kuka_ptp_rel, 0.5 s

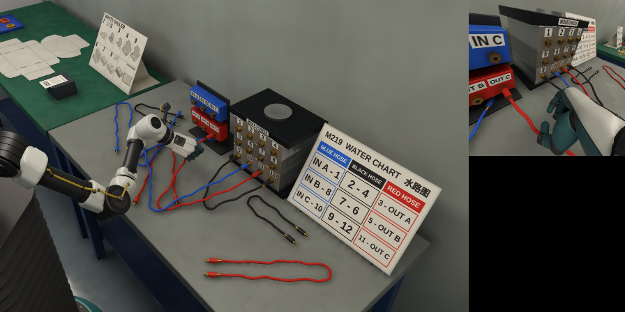R joints 14 40 91 -2 -87 108, 471 -582 932, 45 -10 -89, -21 -98 0, 9, tips 18 29 106, 18 64 107, 7 43 74, -10 40 66, -22 39 59. Torso joints 363. Base. Camera -837 -871 2010, 77 7 -64, 10 -99 1

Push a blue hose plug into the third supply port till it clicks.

PTP_REL {A1 0.19, A2 -7.19, A3 7.48, A4 0.04, A5 2.41, A6 -17.28}
GRIP(9.7)
